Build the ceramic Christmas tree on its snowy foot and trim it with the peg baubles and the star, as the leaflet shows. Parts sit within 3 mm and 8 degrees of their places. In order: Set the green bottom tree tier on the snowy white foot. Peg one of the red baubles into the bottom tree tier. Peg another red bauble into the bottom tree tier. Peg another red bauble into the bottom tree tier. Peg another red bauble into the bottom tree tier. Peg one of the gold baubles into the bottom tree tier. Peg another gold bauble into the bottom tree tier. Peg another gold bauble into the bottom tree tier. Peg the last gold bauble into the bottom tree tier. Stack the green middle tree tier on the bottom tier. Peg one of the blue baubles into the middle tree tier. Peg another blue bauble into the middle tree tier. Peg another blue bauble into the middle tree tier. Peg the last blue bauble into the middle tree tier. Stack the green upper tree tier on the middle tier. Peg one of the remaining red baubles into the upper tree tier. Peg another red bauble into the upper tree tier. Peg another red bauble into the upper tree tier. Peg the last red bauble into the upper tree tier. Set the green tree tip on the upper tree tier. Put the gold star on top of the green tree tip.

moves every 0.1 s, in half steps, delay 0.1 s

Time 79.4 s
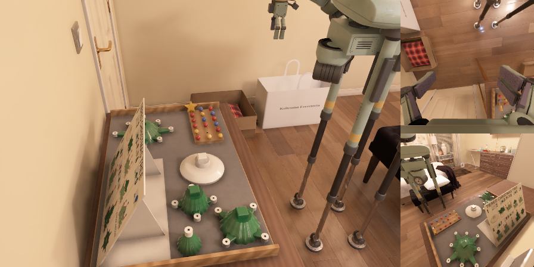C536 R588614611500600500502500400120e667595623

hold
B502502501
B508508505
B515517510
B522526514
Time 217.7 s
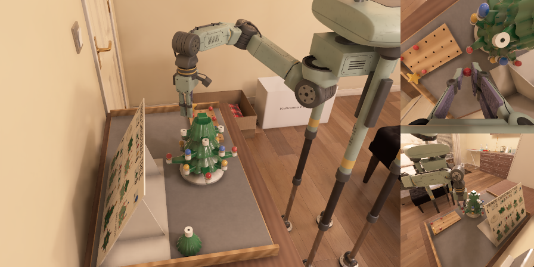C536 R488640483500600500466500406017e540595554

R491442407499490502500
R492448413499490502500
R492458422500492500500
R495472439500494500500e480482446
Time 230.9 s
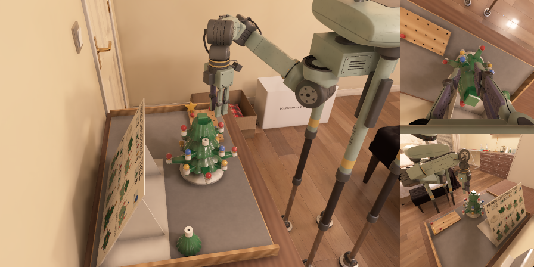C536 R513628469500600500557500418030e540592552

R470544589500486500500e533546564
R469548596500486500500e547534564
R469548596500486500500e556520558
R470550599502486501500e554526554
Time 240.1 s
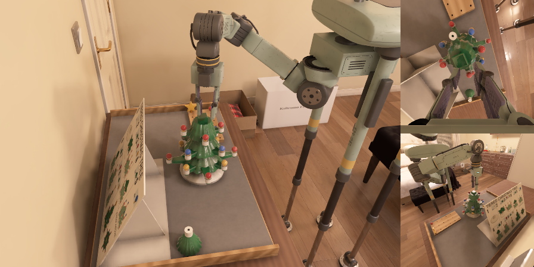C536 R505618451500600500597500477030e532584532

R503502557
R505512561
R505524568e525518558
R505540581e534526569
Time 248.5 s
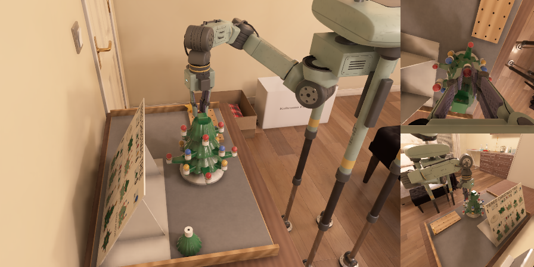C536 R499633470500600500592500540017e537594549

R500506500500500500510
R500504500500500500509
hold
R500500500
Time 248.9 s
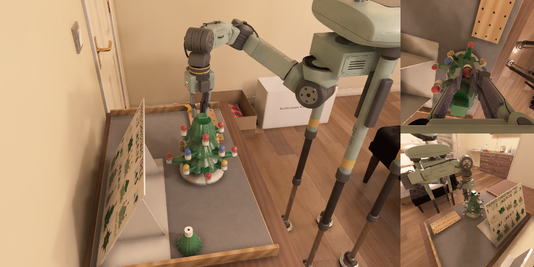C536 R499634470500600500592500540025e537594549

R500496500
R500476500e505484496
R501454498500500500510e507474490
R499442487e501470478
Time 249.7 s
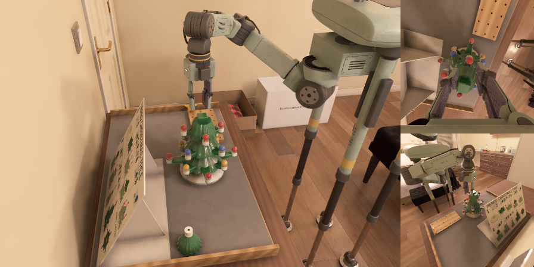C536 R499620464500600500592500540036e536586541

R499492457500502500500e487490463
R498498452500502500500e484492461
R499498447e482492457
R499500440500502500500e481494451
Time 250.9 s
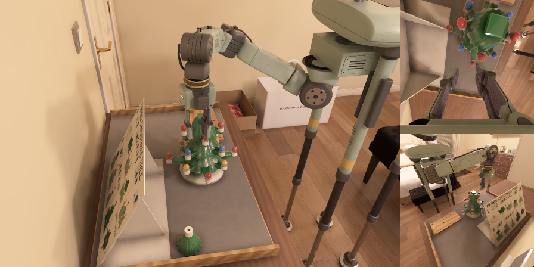C536 R498626428501600501593499536036e523589511

R498554404e487524419
R496556403499504502500e491526414
R497556402e496528413
R497556402497504500500e500532411
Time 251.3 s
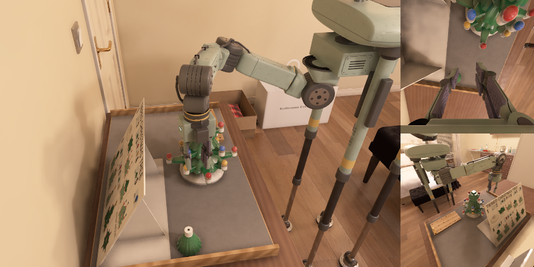C536 R498637408500600501594499533036e520594493

R496556403497504500500e506532410
R495556405499504502500e513534408
R498554404e519536403
R497554402499502502500e530536398
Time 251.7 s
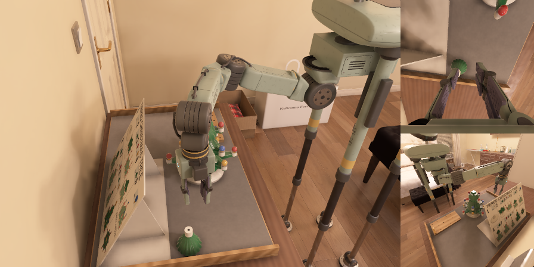C536 R497651385501600501595499530036e523603468

R496552408499504502500
R498544422
R498536439498502503500
R498520466
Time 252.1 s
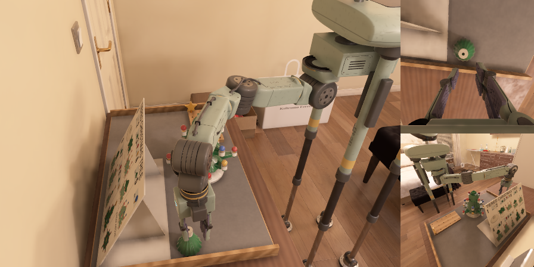C536 R497661367501600501596499528036e531610448

R497506488
hold
hold
hold
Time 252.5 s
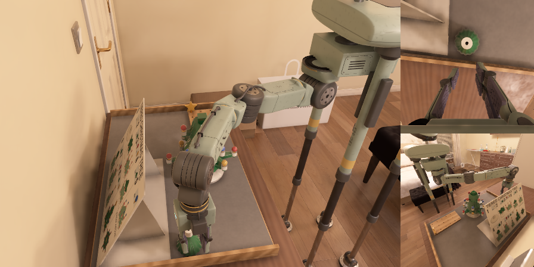C536 R497662365500600500596500528036e532611447

R492500524500506500500
R483500550500514500500
R477504565498516499500e457490573
R479510559500514497500e467492565
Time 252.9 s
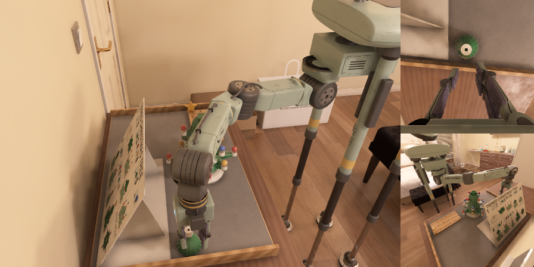C536 R495663371499600500598501522036e526610457

R487518542501510498500
R494522522501506498500
R499516509
R498506503
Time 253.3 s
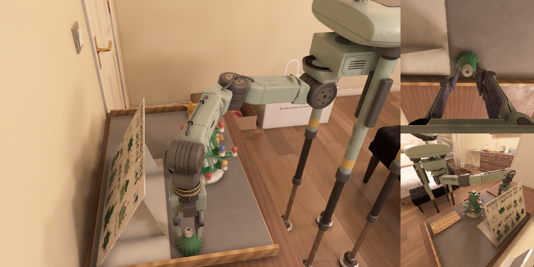C536 R492666378500600500599500516036e523610463

hold
hold
R500500500500500500474
hold
hold
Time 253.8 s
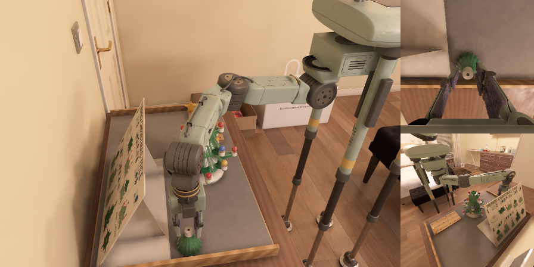C536 R492667379500600500599500516036e523611463

hold
hold
hold
hold
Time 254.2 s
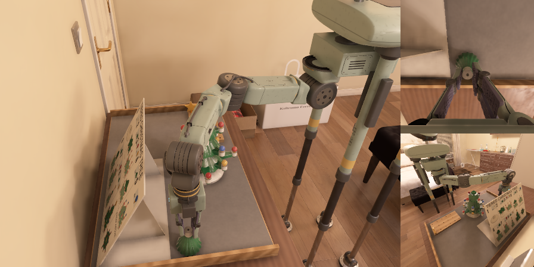C536 R492667379500600500599500516020e523611464

hold
R500496500
R500478500
R502458501
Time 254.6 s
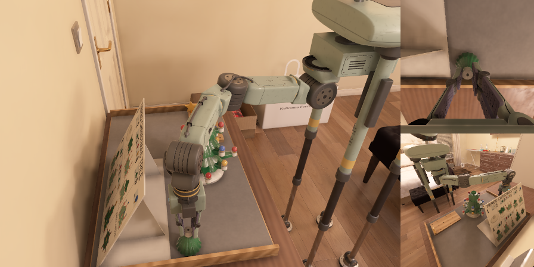C536 R492667379500600500599500516020e523611463

R504444515
R504440532
R504434555e490456557
R508428570
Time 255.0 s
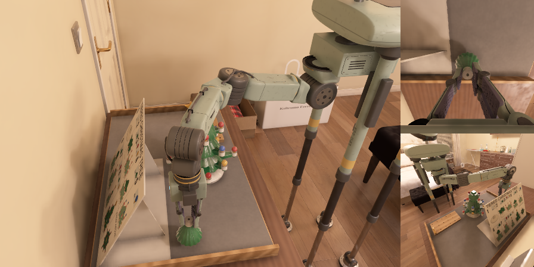C536 R492656382500600500599500516020e523606466

R511424580
R512426583
R510428581e502458576
R510426584e507456575
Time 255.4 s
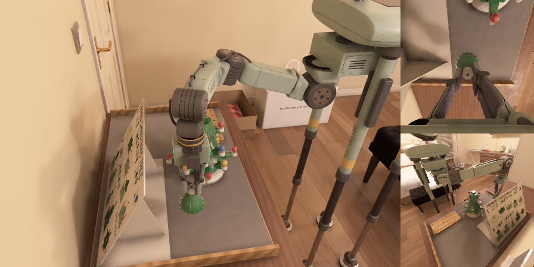C536 R494641397500600499599500516020e521597483

R512426583e513460571
R510428581e515464568
R510428581e518464567
R510426584
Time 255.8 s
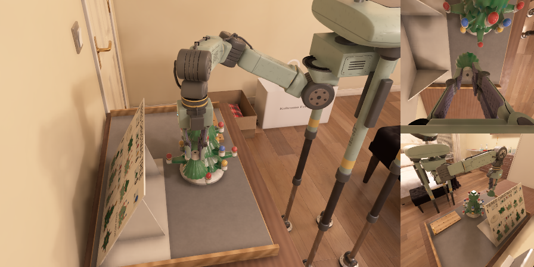C536 R497624417500600500599500516020e524586502

R510426584
R510432581501502498500
R511438580e526474559
R509450573e526478553
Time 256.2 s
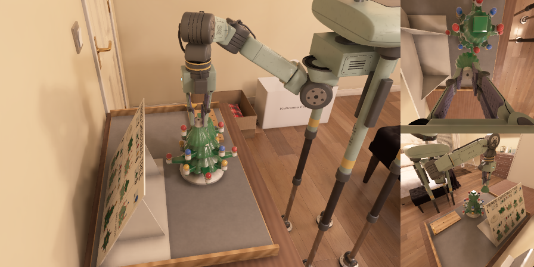C536 R499611432500600500599500515020e527582512

R506470559e520488544
R505488548
R505496541
R505500541
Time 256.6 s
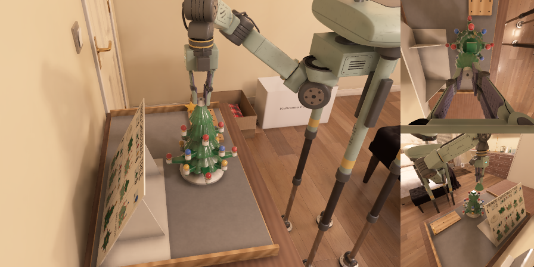C536 R500604446500600500599500515020e532579524

R505502544
R504504542
R503502527500500500500e511500525
hold
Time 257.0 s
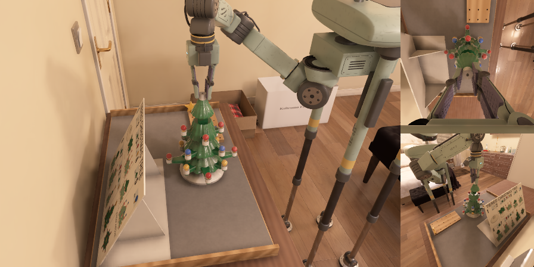C536 R501605455500600500599500515020e534581531

hold
R500498500
hold
hold
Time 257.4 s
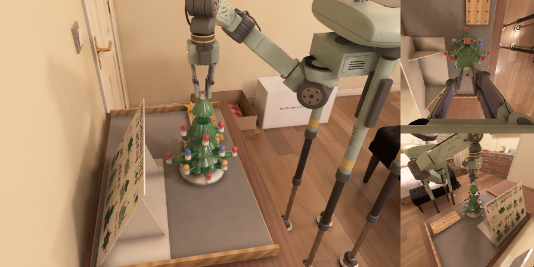C536 R502605455500600500599500515020e534580531

hold
R500512500
R499526502
R499530502
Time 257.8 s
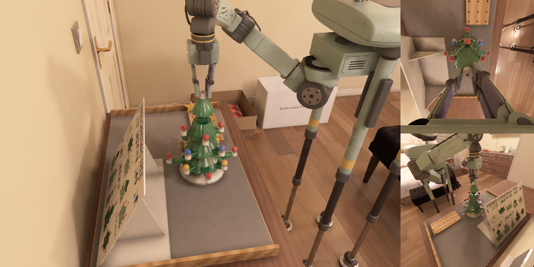C536 R502605455500600500599500515020e534581531

R499526502
R500522500
R500518500
R500510500
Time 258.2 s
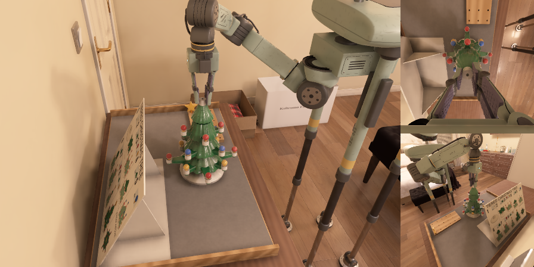C536 R501612455500600500599500515020e532584533

hold
R500500500
hold
R500500500500500500512
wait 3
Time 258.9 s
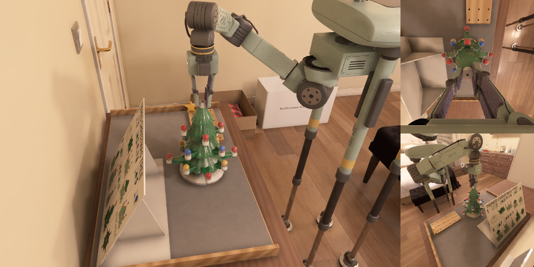C536 R501613455500600500599500515020e532585533

hold
hold
hold
hold
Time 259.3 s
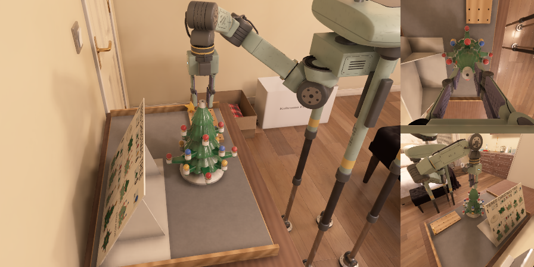C536 R501613455500600500599500515032e532585533

R500496500
R500476500e506484495
R500456503500500500496e511474488
R501456508500504500500
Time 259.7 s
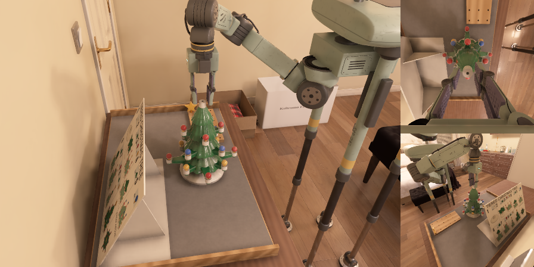C536 R501608455500600500599500515031e533582532

R498470516500508500500
R494492528500514500500
R495508538500518500500
R494526552500526500500
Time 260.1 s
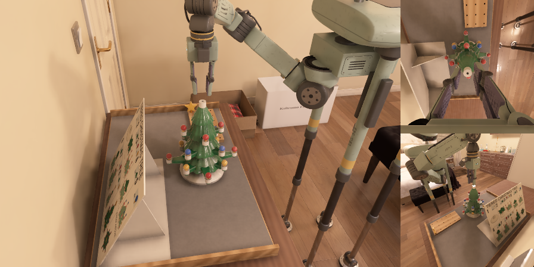C536 R501605460500600500600500508028e535581534

R492538566500532500500e526512559
R490546575500536500500e532514565
R489546576500536500500e532516561
R489550579501538498500e534520559
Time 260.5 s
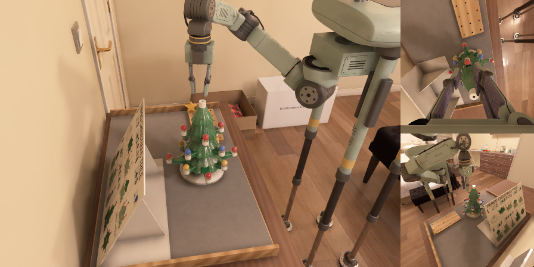C536 R499613473500600500599500485028e540583545

R491550577501538498500e535522558
R491548577500538500500e537522554
R489548576500538500500e539522551
R491550577500538500500e539522548
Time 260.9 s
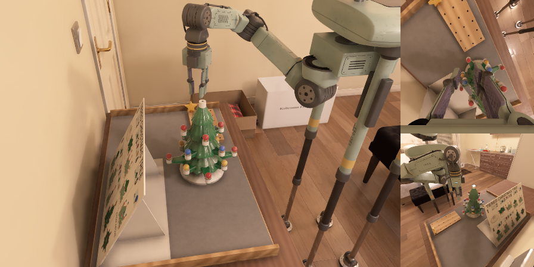C536 R497625492500600500589500455028e550589560

R492548576500538500500e540518544
R489548576500538500500
R491550577500538500500
R489550576500538500500
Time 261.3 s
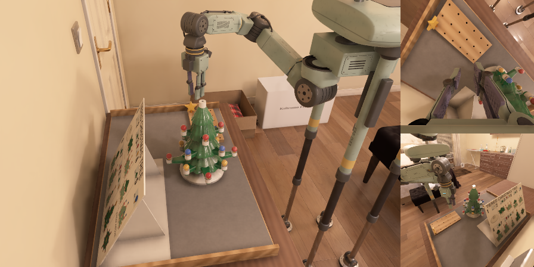C536 R495634506500600499576499435028e556593567

R489550579502538501500e538518530
R489548579503538500500e537514527
R492548576500538500500e534516525
R490548575500538500500e530522524
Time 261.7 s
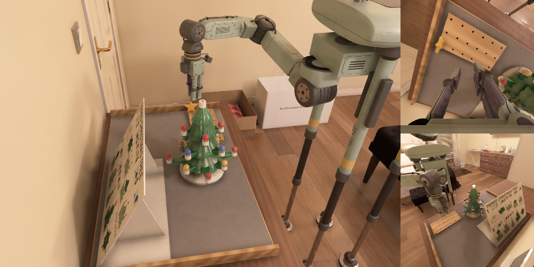C536 R493644522500600500555500417028e564597574

R491550577500538500500e529522521
R489550579502538501500e526522519
R490548575502536501500e524522518
R491540563500532500500e519518514
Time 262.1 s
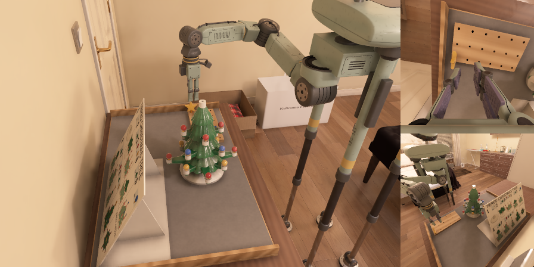C536 R490654538500600500530500405028e570602579

R493532550500524500500e516510509
R497516528502514501500e511506505
R499506512e503504502
hold
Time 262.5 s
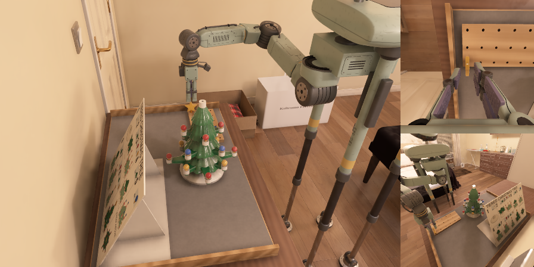C536 R489660547500600500515500401028e573605581

hold
hold
R500522500
R499546502
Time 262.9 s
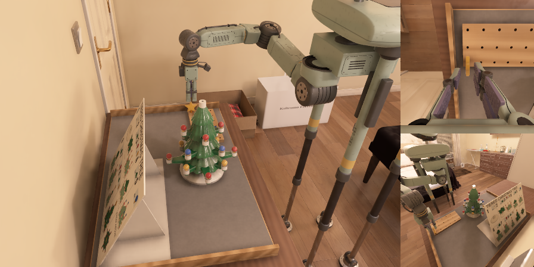C536 R489662547500600500516500401028e573606581

R499556502e501522506
R500548500
R502528501
hold
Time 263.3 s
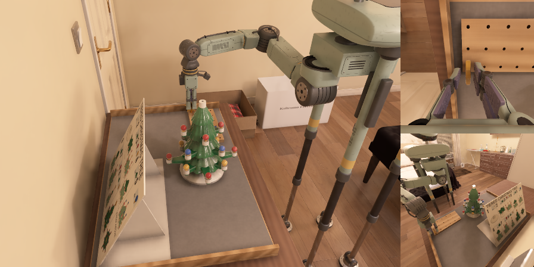C536 R489671547500600500515500401028e573609582

R500500500
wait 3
R500500500500502500478
hold
hold
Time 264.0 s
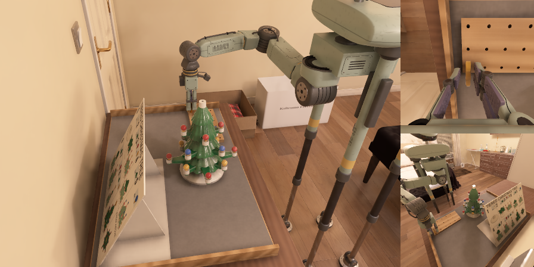C536 R489671547500600500515500401028e573610582

hold
hold
hold
hold
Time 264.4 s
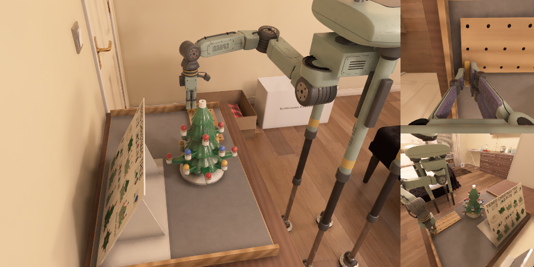C536 R489671547500600500515500401010e573610582

hold
R500488503
R500466503
R502448494500496500500
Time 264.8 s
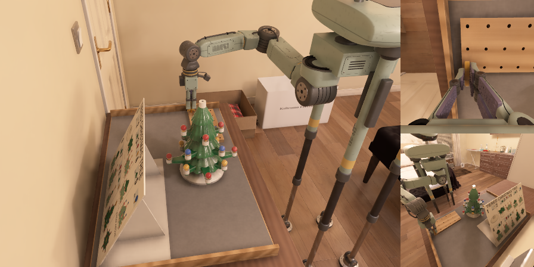C536 R489671547500600500515500401009e573610582

R503442480503490500500
R505442459501480498500e488466486
R508440439500472500500e483464483
R510438425498466499500e477470481
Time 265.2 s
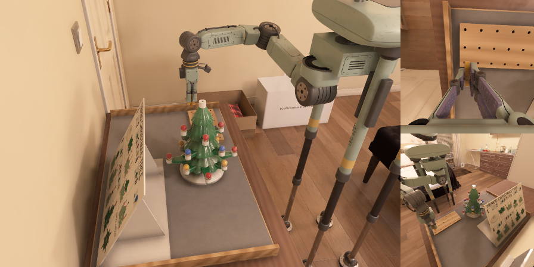C536 R490659543500600500522500402009e572605581

R509440420498462499500e471474479
R510440418498460499500e468474476
R512440419500462500500e467474474
R512438419500462500500e465474470
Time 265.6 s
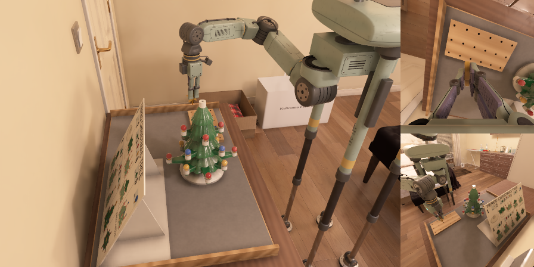C536 R492646527500600500547500412009e566598576

R510440418500462500500e462476467
R510440418498462499500e462472465
R510440418498462499500e459472461
R510440418500464500500e460472456
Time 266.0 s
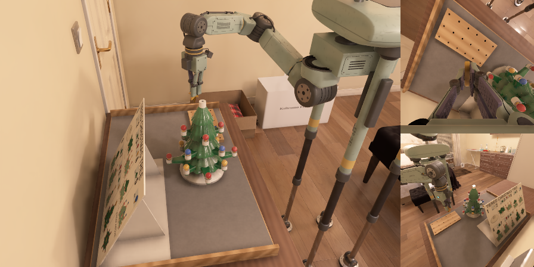C536 R495632508500600500572500430009e557591567

R511440417500462500500e458474452
R510440418500462500500e461474449
R512438419498462499500e460474446
R511440421500464500500e462474443
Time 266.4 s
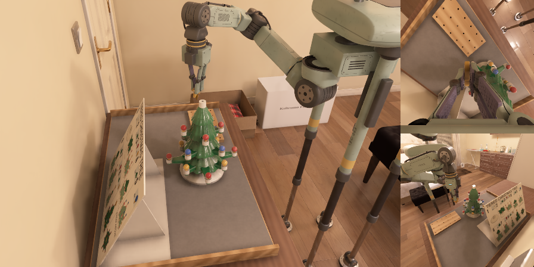C536 R497621492500600500586500450009e550587559

R510440418500462500500e463472438
R510442418500462500500e464474434
R511442421500462500500e468476432
R510448428500466500500e474478437
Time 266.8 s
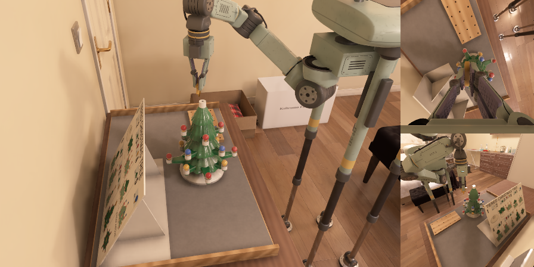C536 R499608476500600500597500475009e543581547

R508460441499474502500e481482449
R506472455499480502500e485488462
R505478459500480500500e487492463
R505484459500480500500e487494463
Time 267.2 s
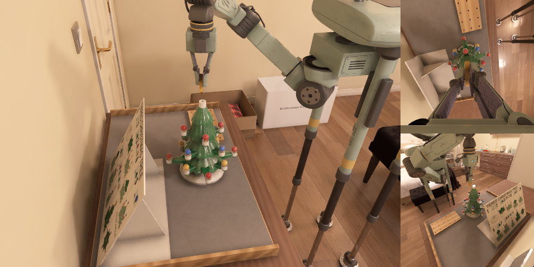C536 R501599463500600500600500495009e538577535

R505492459500482500500e488498466
R504498461500482500500e487500471
R505504459500480500500e485502469
R504504468500486500500
